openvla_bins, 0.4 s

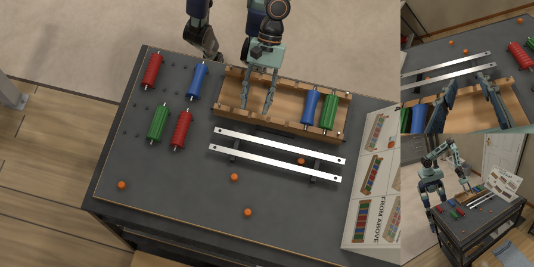R 158 -85 1479, -16 90 41, -96 -24 15, 51. Camera 1485, -6 -37 -93

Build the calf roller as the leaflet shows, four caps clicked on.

55 138 130 128 128 127 102
